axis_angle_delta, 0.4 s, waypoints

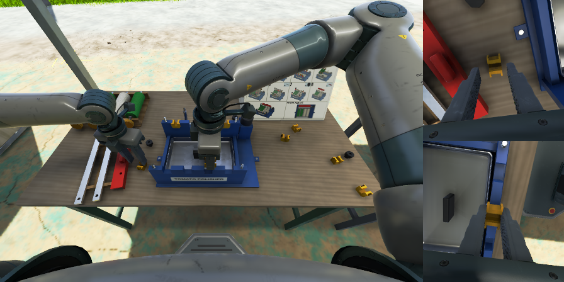R 373 5 148, 0 -1 -100, -100 2 0, 22. L 436 286 50, 1 0 -100, -16 -99 0, 42. Base. Head 0 52. Camera 130 3 567, 61 0 -79, 0 -100 0

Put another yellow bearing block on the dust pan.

right position: -0.3 0.7 -1.4; rotation: 0.36 0.02 0.93 1.0; gripper: 0.0
left position: 0.0 0.0 0.0; rotation: 0.32 0.18 -0.93 0.1
base: 0.0 0.0 0.0
head: 0.1 0.0
